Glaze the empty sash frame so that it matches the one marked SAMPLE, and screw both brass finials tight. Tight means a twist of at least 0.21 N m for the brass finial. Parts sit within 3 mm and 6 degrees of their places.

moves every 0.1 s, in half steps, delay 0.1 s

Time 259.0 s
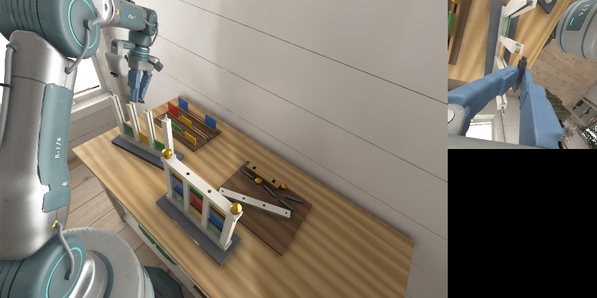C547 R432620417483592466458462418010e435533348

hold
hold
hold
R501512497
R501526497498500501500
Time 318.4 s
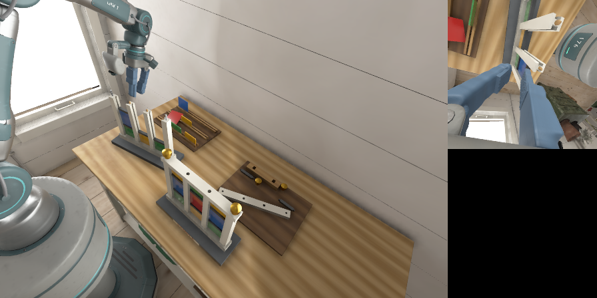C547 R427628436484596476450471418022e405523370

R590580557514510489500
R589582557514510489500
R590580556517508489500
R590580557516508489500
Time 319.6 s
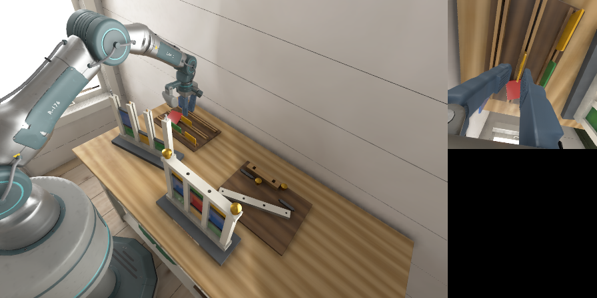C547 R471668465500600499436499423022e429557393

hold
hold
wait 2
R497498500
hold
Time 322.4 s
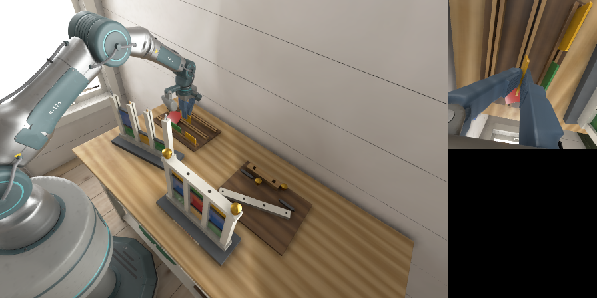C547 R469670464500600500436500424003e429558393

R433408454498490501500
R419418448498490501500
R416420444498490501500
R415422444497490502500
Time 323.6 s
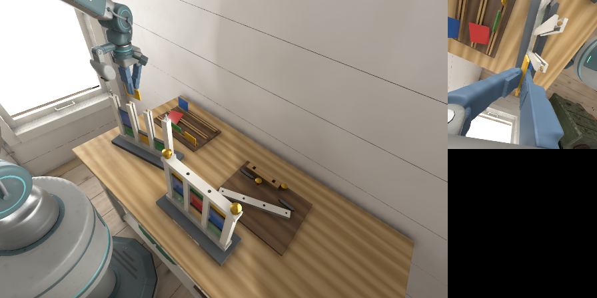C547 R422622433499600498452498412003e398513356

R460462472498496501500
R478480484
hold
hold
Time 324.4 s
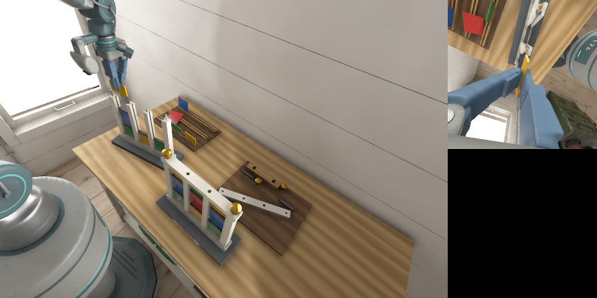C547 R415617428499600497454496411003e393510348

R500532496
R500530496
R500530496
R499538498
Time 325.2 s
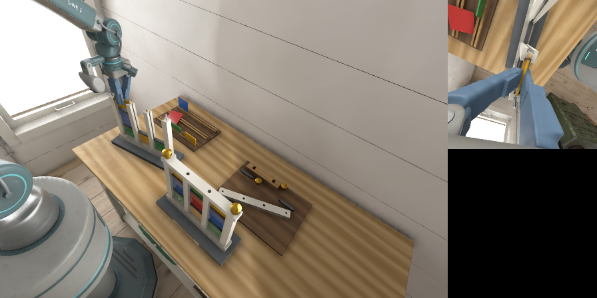C547 R414633428498600496454495411003e395513355

hold
hold
R501498497500500500508
hold
hold
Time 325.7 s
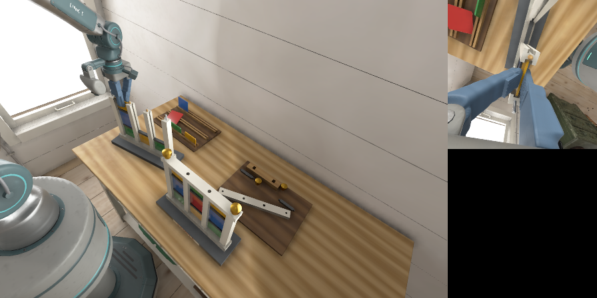C547 R414634428498600496454496411003e395513356

R499496498
hold
hold
hold
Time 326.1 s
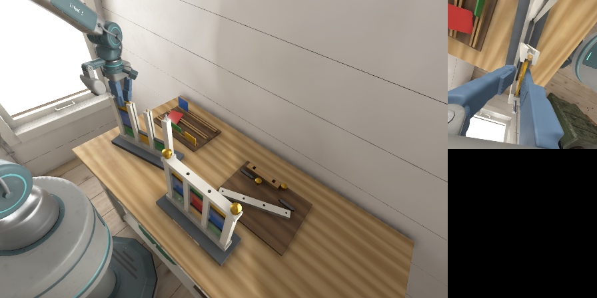C547 R414634428498600496454496411014e395513357

hold
R501498497
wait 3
R500480496
R500458496
R505430502502502499500
R515420515502504499508
R537452546502508499500
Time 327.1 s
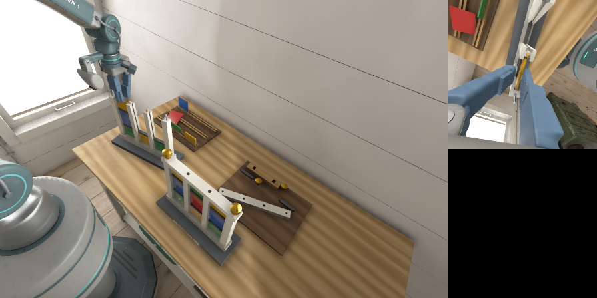C547 R415627428498600496454496411014e394512353

R557500574502510499500
R568538590502510499500
R566548591502508499500
R567550588503506498500
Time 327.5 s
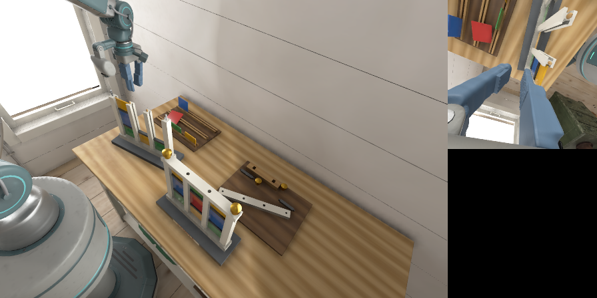C547 R425624442499600497449497414022e399516362

R566552588503506498500
R567552588503508498500
R566552588503508498500
R566552588506508498500
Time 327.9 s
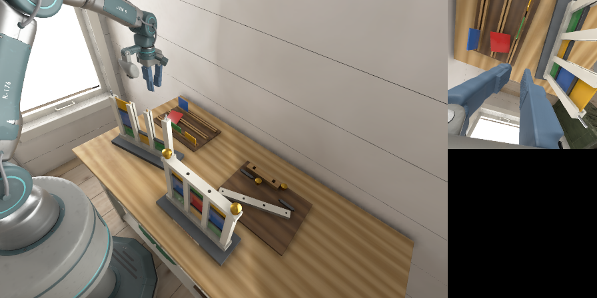C547 R438635460499600498444498417022e408530380

R566554588506508498500
R567554588503508498500
R565554589503506498500
R561554582505506496500
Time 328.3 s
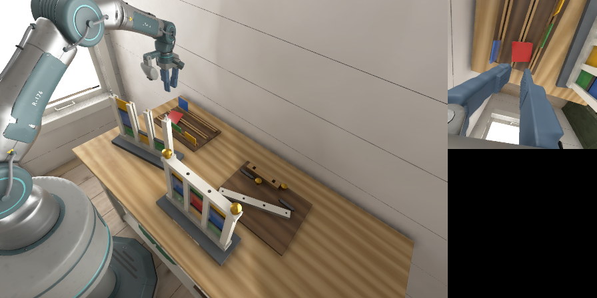C547 R451645478500600499440499420022e417550395

R554556570505508496500
R536554546
R519550523504504499500
R505530506
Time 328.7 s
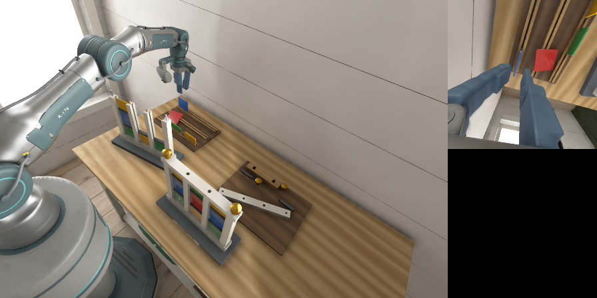C547 R462657492501600500436501423022e423578405

hold
hold
R500498497
R500498497500500500500
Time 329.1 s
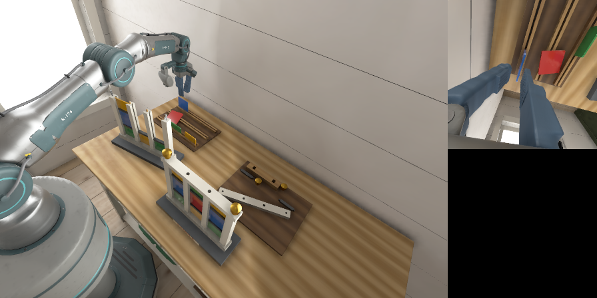C547 R463661494501600502436502423022e424581406

hold
hold
R496514493
R496528493
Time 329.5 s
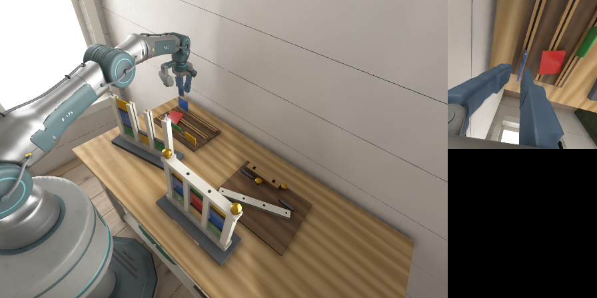C547 R463661494501600502436502423022e424582406

R498542494
R499544496
R500544494
R500532497
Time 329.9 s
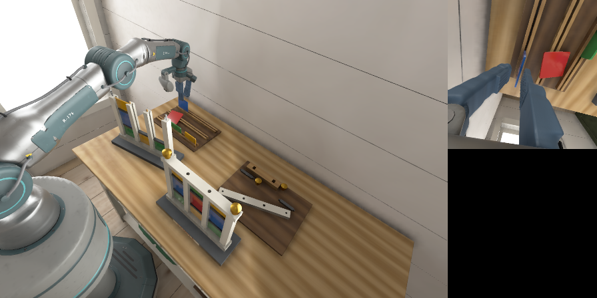C547 R462669493501600501436502423022e424584407

R500516497
hold
R499496496
R499496496500500500484
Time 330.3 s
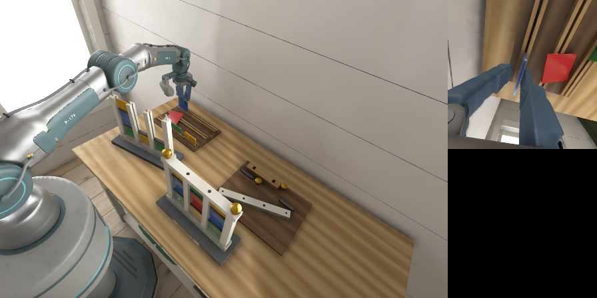C547 R463674494501600502436502423022e424587407

hold
hold
hold
hold
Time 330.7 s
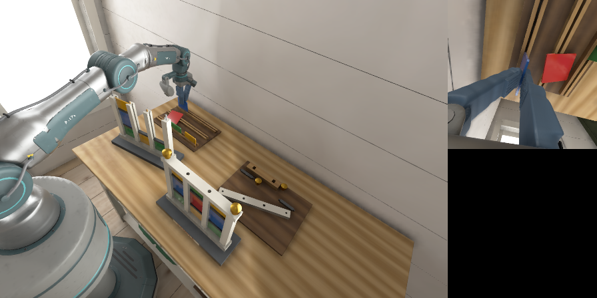C547 R463674494501600501436502423003e424587407

hold
R499496496500500500497
hold
hold
hold
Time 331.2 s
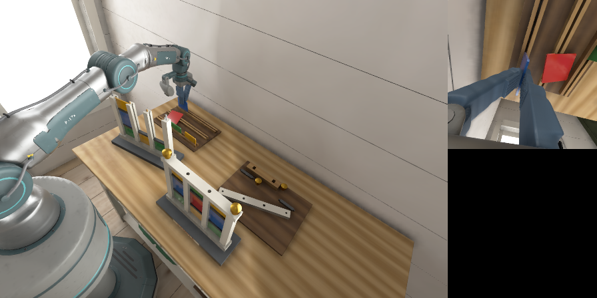C547 R463674494501600501436502423003e424587407

hold
hold
R498496494
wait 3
R499476493
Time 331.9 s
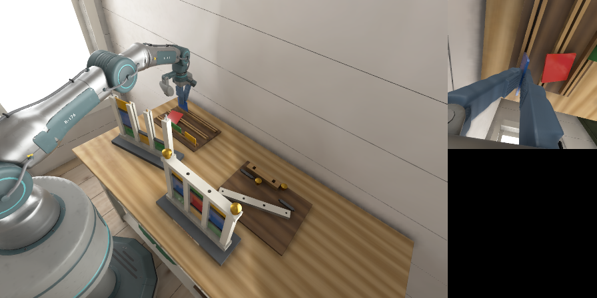C547 R462674494501600501436502423003e424587407

R498450491
R496416480
R495400463
R493400433500496500500
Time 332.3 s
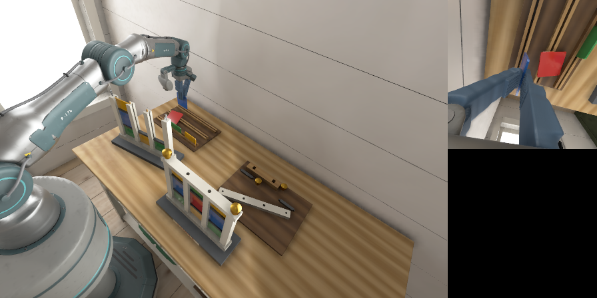C547 R462663491501600502436502423003e424580406

R488414408498492501500
R485426393497490503500
R486430389497490502500
R485434388497492502500
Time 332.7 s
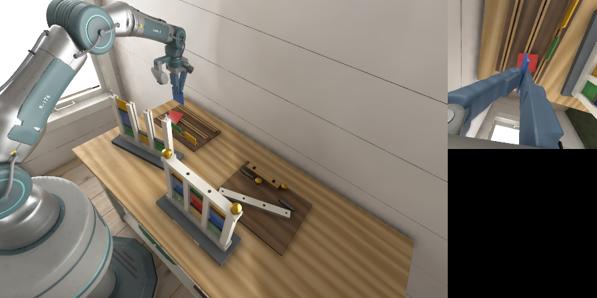C547 R460646474501600501440501420003e421551393

R485432389497492502500
R485432390496492501500
R486432388496492501500
R486434389497492502500
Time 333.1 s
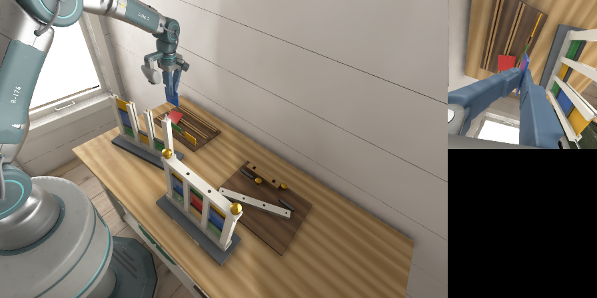C547 R457633451500600500445500417003e416531376

R487432389497492502500
R487432390497492502500
R484432390496492500500
R485436393496492500500
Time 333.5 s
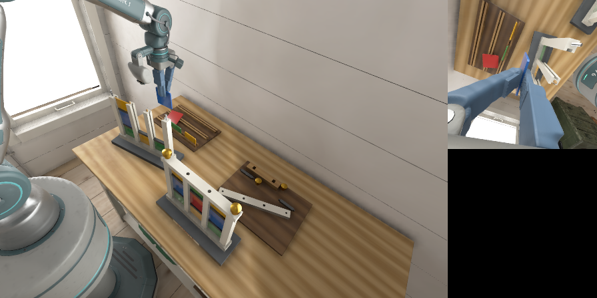C547 R454619429499600500450499414003e409517358

R486438400496492500500
R490450421497494502500
R493466445496496502500
R497482472
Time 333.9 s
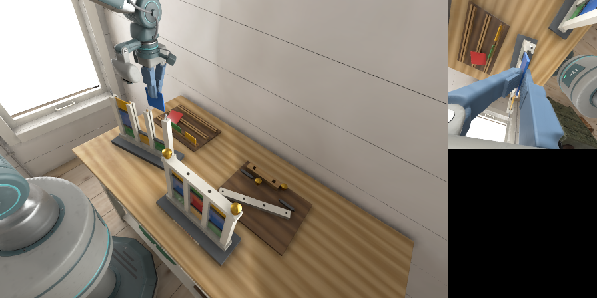C547 R451609411499600499454498411003e401509341

hold
hold
hold
hold
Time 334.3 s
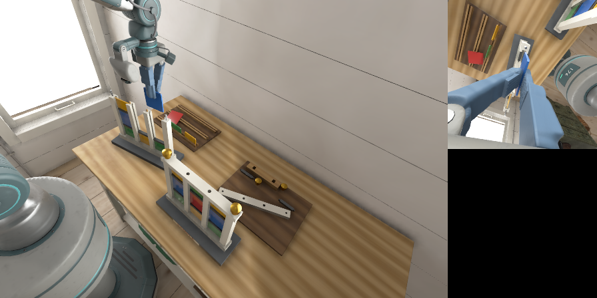C547 R451607409498600497454497411003e400508338

hold
hold
R498498501
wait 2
R499498498
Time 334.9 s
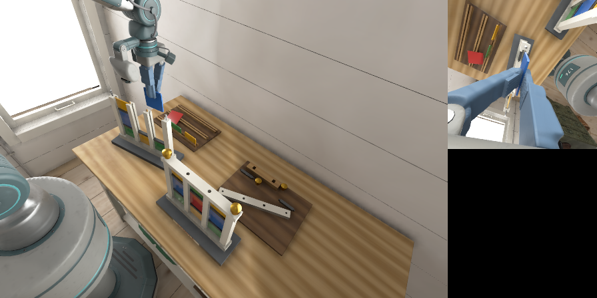C547 R451607409498600497454497411003e400508339

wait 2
R499512498
R497528499
R497536499
R497534499
R498532496
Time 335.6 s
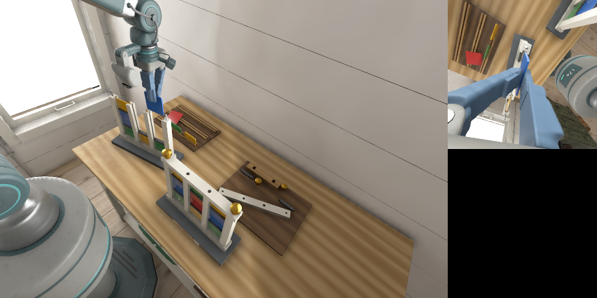C547 R451612409498600497454497411003e401509340

R498536496
R499548498
R497566499
R497580499
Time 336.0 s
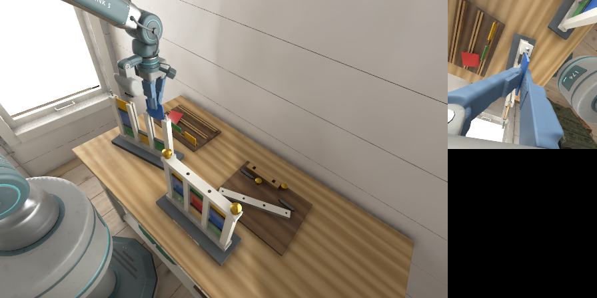C547 R451621409499600497454497411003e403510343

R499586498
R499584498
R499578498
R499562498
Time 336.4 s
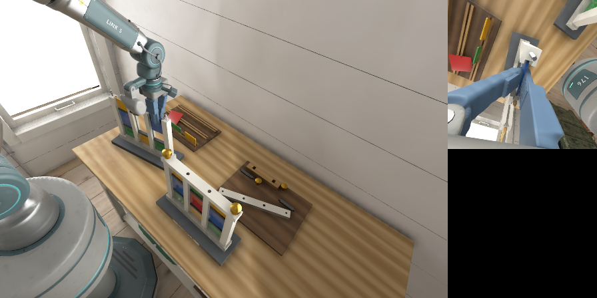C547 R451638409498600497454497411003e409513351

R499542498
R499518498
hold
hold
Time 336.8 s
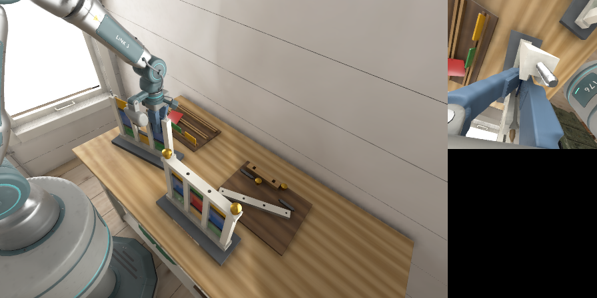C547 R451648409498600497454497411003e412516355

R499498498500502500508
hold
hold
hold
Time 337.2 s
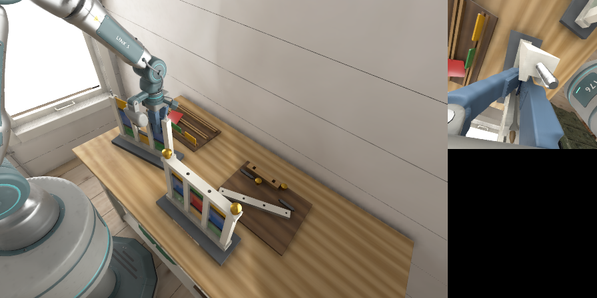C547 R451648409498600497454497411009e412516355

hold
hold
R498480496
R498458496
R498424496
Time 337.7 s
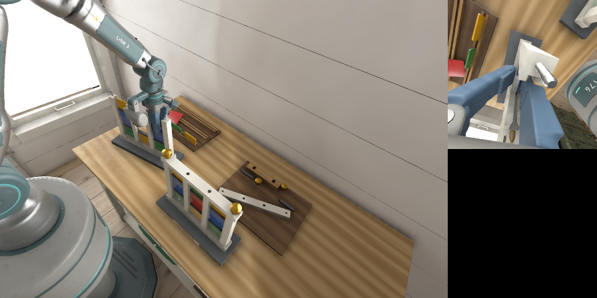C547 R451647409498600497454497411014e412516355

R497400499
R500386509
R503396523500494500540
R508452545494468497540
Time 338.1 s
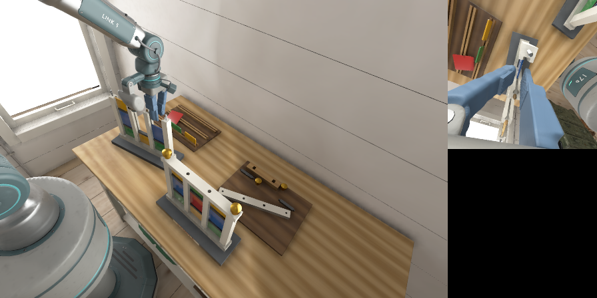C547 R450629409499600498454497411014e406511346

R512516563487440493540
R515566581485428489540
R516582587488428489538
R515586589490430487500
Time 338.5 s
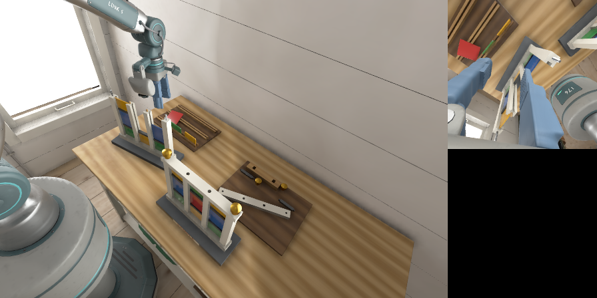C547 R453628421504600491485492401060e408516356

R518588592494428486500
R518588594496428483500
R519588593498428483500
R516586594500430483500
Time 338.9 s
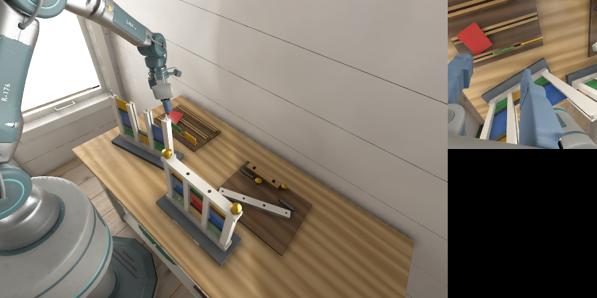C547 R457646440518598490533485407081e412528375

R517586595502430483500
R517584595504430483500
R516580590506434484500
R510562570507448486500
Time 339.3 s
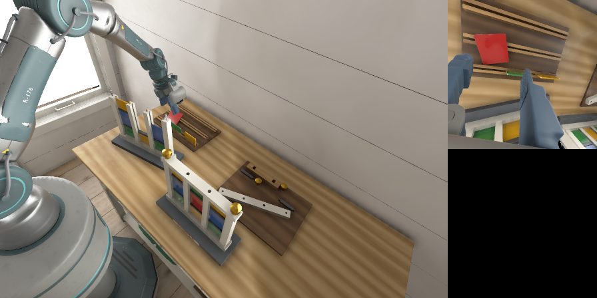C547 R461664459530595501571478433081e413542389

R508542548506464491500
R505518525504480495500
hold
R500498500
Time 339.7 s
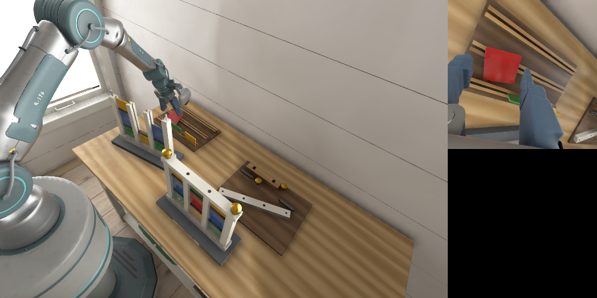C547 R462674470534593512585475454081e414550395

hold
hold
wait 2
R503498497
hold
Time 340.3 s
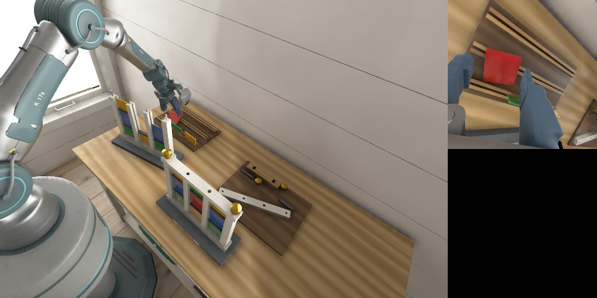C547 R462674471534593513585475455081e414550395

hold
hold
R498508496
R498518496503502501500
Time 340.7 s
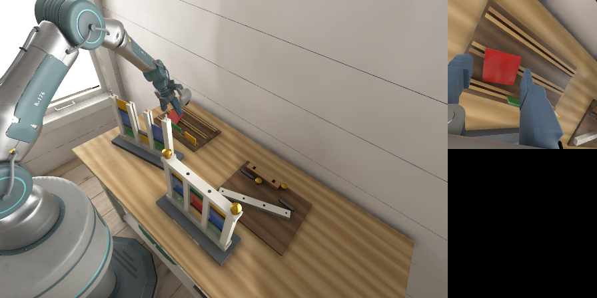C547 R463674470534593513585475455081e415550395

R498528496
R499526498
R499524498
R499520498
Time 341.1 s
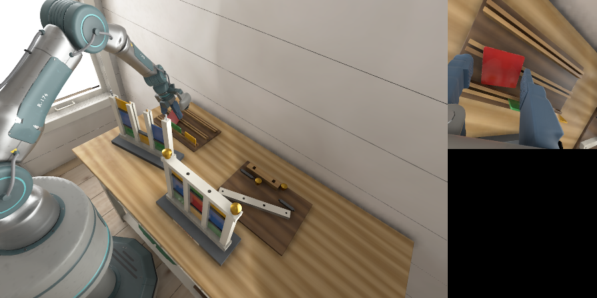C547 R463680470534593513585476453081e415553397

R499516498
R499510498
hold
hold
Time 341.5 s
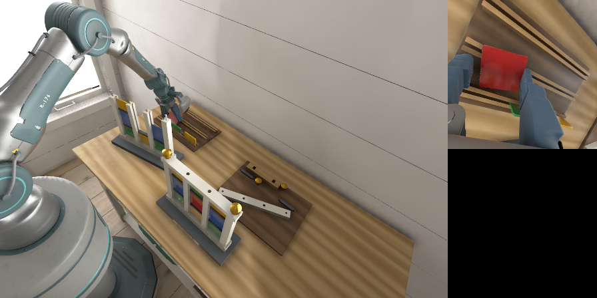C547 R462683470534593514585476453081e416555398

hold
R501498497
hold
hold
hold
hold
R499500498
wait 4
R501500497500500500486
hold
hold
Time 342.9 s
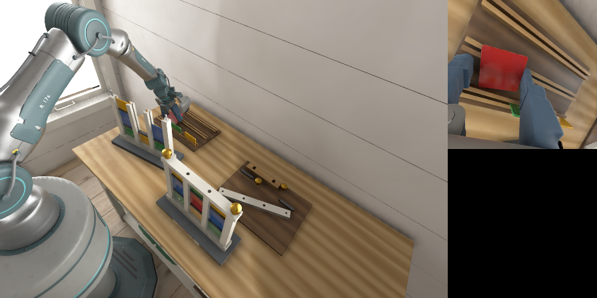C547 R462683470534593514585476453078e416555398

hold
hold
R501500497500500500495
hold
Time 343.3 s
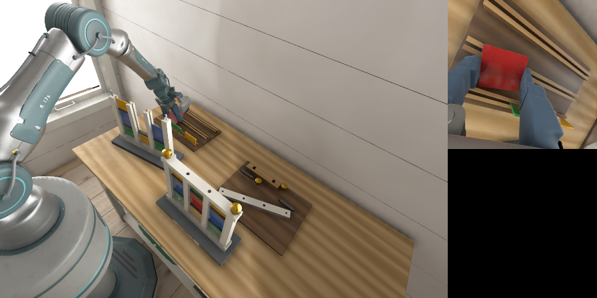C547 R462683470534593514585476454071e416555398

hold
R500482496
R500460496
R499428498
